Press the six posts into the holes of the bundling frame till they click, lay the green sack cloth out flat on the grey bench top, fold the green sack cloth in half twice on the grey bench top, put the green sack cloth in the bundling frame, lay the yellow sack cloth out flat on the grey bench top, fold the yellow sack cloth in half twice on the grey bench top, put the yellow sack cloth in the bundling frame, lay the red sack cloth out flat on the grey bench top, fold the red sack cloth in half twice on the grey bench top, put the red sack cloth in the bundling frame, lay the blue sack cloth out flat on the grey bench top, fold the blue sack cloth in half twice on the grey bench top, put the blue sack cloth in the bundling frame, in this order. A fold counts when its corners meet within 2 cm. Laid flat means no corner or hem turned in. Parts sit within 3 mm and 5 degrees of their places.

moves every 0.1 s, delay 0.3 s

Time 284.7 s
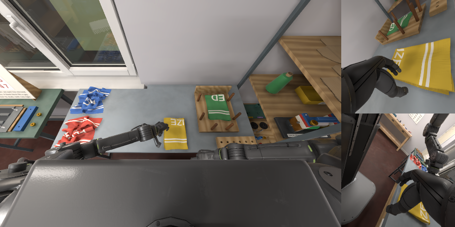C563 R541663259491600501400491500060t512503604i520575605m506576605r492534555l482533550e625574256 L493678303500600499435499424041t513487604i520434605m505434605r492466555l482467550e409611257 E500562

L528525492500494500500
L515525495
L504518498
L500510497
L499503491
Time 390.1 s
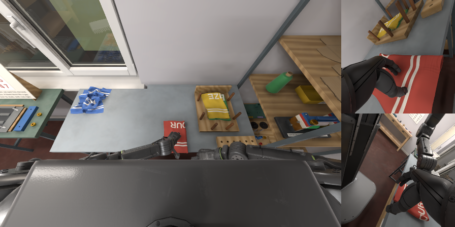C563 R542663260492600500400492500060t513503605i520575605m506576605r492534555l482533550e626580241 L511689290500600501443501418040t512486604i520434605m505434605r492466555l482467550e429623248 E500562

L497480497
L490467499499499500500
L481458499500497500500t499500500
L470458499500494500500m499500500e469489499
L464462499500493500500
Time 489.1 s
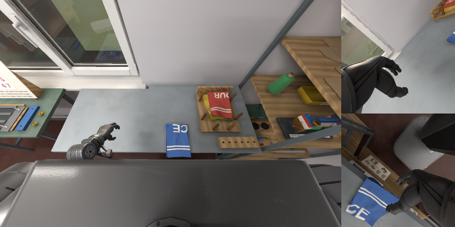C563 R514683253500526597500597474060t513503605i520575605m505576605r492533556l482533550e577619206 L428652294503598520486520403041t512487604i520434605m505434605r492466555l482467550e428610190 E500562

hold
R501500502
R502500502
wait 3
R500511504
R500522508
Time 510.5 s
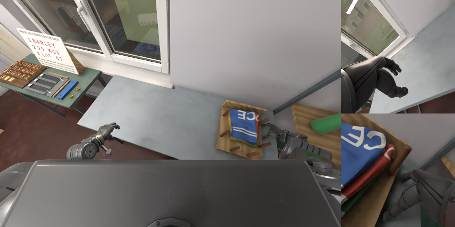C563 R660688308485599506539500592081t512490603i520589604m505590605r492534555l482533550e606605251 L427652294503598520486520403041t512487604i520434605m505434605r492466555l482467550e427610189 E500562

R455500509t508497500i503498501
R456500509t509497500
R457500508t511497500i503498501
R459500508t512498500i504498501
R459500508t512498500
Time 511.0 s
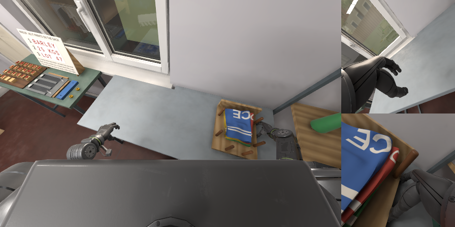C563 R647688311485599506539500592081t506491603i517590604m505590605r492534555l482533550e601612239 L427652294503598520486520403041t512487604i520434605m505434605r492466555l482467550e427610190 E500562

R461500508t512498500i505499501
R463500508t512498500
R472500506t512498500i505499501
Rt511499500
Ri503500500
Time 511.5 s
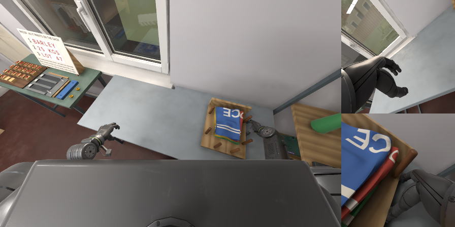C563 R631688315485599506538500592081t510489603i519589604m505590605r492534555l482533550e595616232 L427652294503598520486520403041t512487604i520434605m505434605r492466555l482467550e427610190 E500562

hold
hold
Ri501500500
Rt508500500
R502495499500501501500
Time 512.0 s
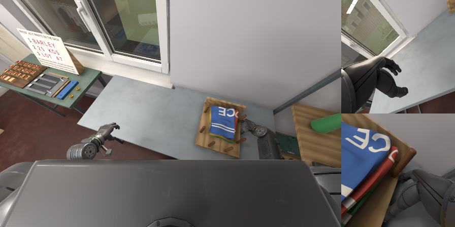C563 R625689316485599507538500592081t513489603i522589605m505590605r492534555l482533550e592618230 L427652294503598520486520403041t512487604i520434605m505434605r492466555l482467550e427610190 E500562

R512488496i501501500
R519472494i500501500
R520454493500501501500t505500500
R516440491t496501500i498500500
R512433487t492501500
R507439475500500499500i499500500e511485464
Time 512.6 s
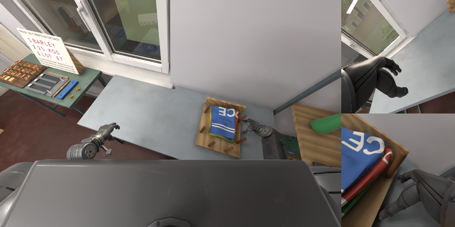C563 R630681314484598507539500592081t521488603i521589604m505590605r492534555l482533550e596615227 L428652294503598520486520403041t512487604i520434605m505434605r492466555l482467550e428610189 E500562

R501453458499499497500t497500500e502485453
R495471442498498496500e492486443
R492485432498497495500
R490495427498497495500t499500500
R489499426498497495500
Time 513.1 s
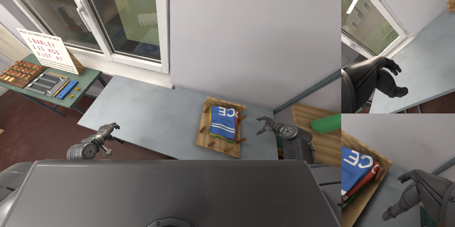C563 R633659302486599506539499592081t514489603i520589604m505590605r492534555l482533550e599609210 L427652294503598520486520403041t512487604i520434605m505434605r492466555l482467550e427610189 E500562

R488500426497497496500
R488500426497497496500e467473445
R489500427497497495500e457480453
R489500429498497495500e447488462
R490501436498498496500e451489470
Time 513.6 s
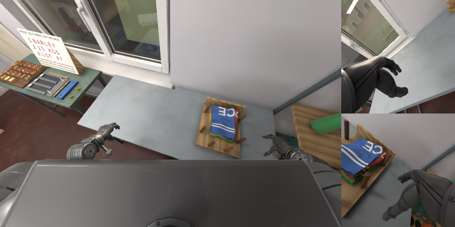C563 R629657275493600504535499594081t513489603i520589604m505590605r492534555l482533550e591603190 L427652294503598520486520403041t512487604i520434605m505434605r492466555l482467550e428610190 E500562

R491501447498498497500e463486476
R494501463498499498500
R497501479
hold
hold
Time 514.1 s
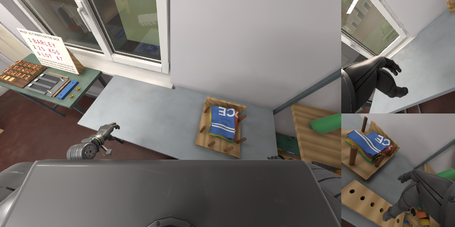C563 R625657247499600501532500595081t513489603i520589604m505590605r492534555l482533550e572595173 L428652294503598520486520403041t512487604i520434605m505434605r492466555l482467550e428610190 E500562

hold
hold
hold
R500500501
R500501502
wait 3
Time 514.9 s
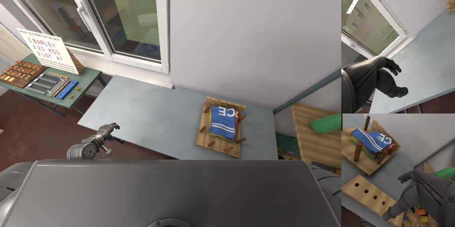C563 R625657245499600500532500595081t513489603i520589604m505590605r492534555l482533550e571594172 L428652294503598520486520403041t512487604i520434605m505434605r492466555l482467550e428610190 E500562

R501510501500499499500
R502520501
R502531502
R502537502500499500500
R502541502500498500500
